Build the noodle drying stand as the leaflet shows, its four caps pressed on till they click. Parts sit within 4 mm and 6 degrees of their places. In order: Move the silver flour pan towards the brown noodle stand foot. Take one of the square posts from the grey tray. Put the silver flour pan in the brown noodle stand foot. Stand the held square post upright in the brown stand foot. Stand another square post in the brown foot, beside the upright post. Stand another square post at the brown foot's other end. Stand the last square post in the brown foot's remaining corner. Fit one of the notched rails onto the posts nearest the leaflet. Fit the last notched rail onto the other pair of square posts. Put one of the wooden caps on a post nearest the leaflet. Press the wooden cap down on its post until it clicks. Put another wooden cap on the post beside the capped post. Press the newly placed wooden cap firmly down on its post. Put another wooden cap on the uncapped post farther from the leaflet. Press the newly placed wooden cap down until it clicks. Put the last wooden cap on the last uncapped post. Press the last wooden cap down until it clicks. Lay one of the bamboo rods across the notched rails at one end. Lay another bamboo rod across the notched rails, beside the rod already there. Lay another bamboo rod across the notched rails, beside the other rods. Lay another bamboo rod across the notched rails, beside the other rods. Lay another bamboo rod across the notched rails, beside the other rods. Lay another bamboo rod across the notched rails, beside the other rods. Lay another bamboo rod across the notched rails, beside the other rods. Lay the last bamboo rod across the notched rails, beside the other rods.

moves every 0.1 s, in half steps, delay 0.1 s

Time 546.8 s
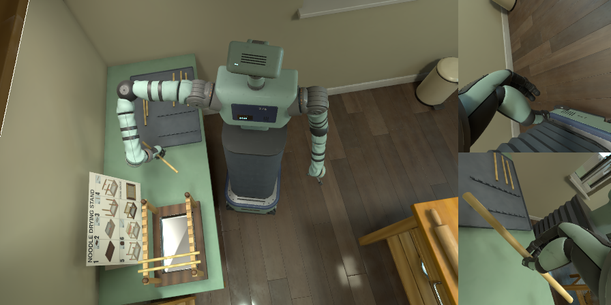C565 R390828394500600500569500572007t513528605i518547606m503547606e376747437 L597936409460591500436472429030t513482604i517439605m503440605e591825427

R525442387498566498500
R525446387498566498500
R525452389500566500500
R525454387498566500500
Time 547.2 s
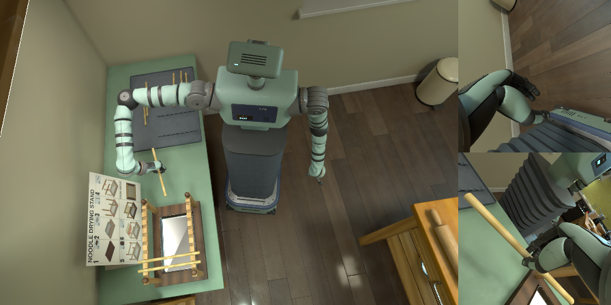C565 R396816369499600499595501531007t513528605i518548606m503547606e375752429 L597936409460591500436472429030t513482604i517439605m503440605e591825427

R525456387496566500500
R525462387498566500500
R525466387498566500500
R527470387496566500500
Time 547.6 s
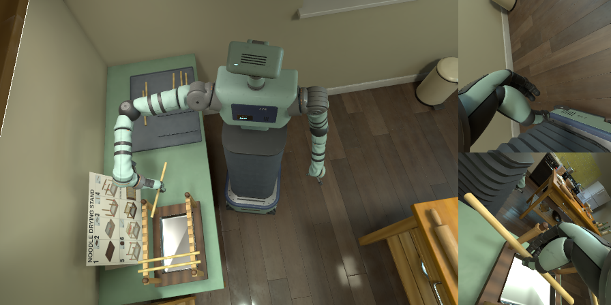C565 R401808344499600500598501481007t513528605i518548606m503547606e376757419 L597936409460592500436472429030t513482604i517439605m503440605e591825427

R527472389496566500500
R525476389496566500500
R525482387496566500500
R525486389496566500500
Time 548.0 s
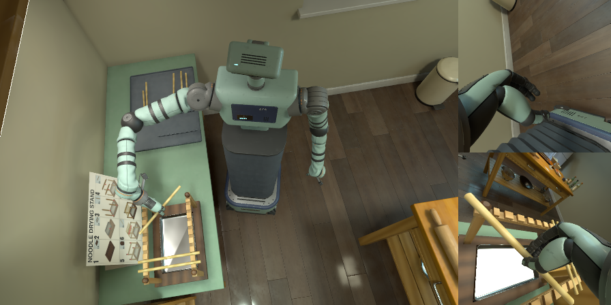C565 R406804319499600501577501437007t513528605i518548606m503547606e380760406 L597936409460592500436472429030t513482604i517439605m503440605e591825427

R527490389496566502500
R525498391496564502500
R524504399494562503500
R521506413494552503500
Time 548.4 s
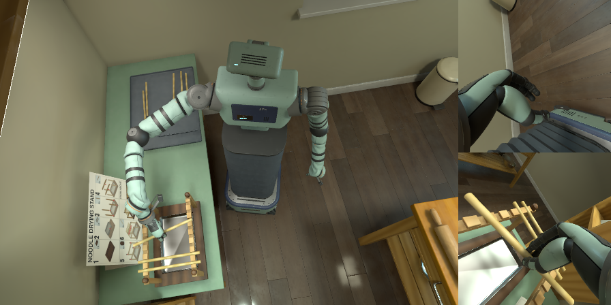C565 R411803295499600501539502408007t513528605i518548606m503547606e387761389 L597936409460591500436472429030t513482604i517439605m503440605e591825427

R518510434496540502500
R509518465496524502500
R503524490
R500518502498502500500
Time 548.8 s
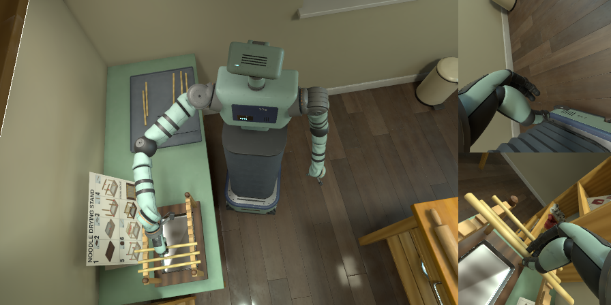C565 R413807283498600500515500401007t513528605i518548606m503547606e396762378 L597937409460591500436472429030t513482604i517439605m503440605e591825427

hold
hold
hold
Rt501512497m500494497
hold
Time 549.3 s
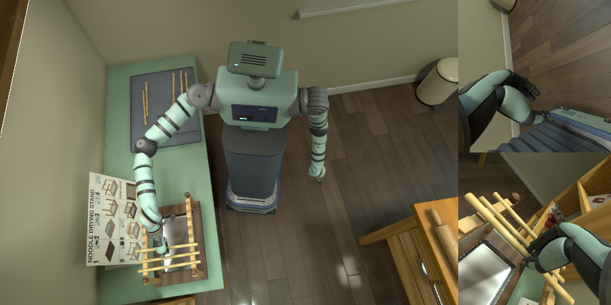C565 R413809283498600500515500401007t513528605i518547606m503547605e396764378 L597936409460591500436472429030t513482604i517439605m503440605e591825427

R500496504
hold
hold
hold
R502506502500492496500
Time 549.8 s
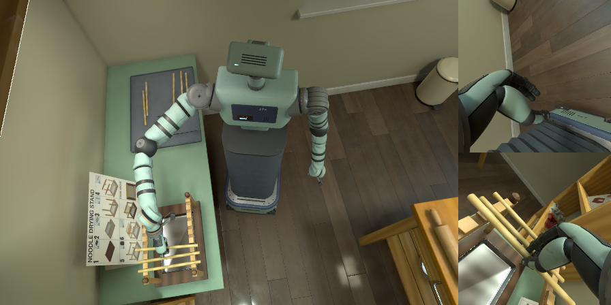C565 R413809283498600500515500401007t514528605i518548606m503547605e396764378 L597936409460591500436472429030t513482604i517439605m503440605e591825427

R502514502501484494500
R500514502502488496500
R500512502
R500510502
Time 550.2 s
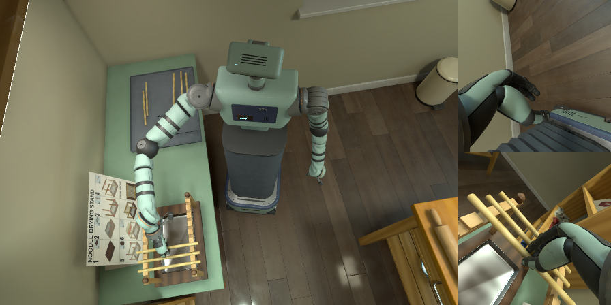C565 R414812283501600500522500403007t514528605i518548606m503547605e397766378 L597936409460591500436472429030t513482604i517439605m503440605e591825427

R500508502
R502506502
R502504502
hold
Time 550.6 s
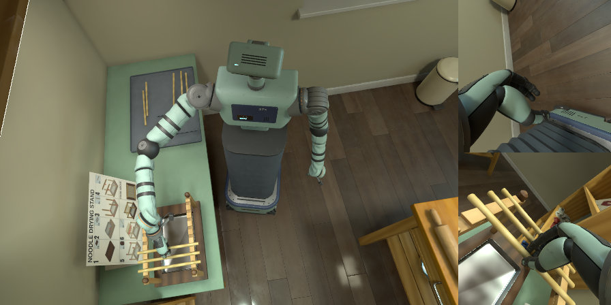C565 R414815283501600500522500403007t514528605i518548606m503547605e398767378 L597936409460591500436472429030t513482604i517439605m503440605e591825427

hold
R500496502t500509497i499495498m501495497
Rt500503499i500498499m500498499
Rt500499500i500501500m500501500
Rt500499500i500502500m500502500
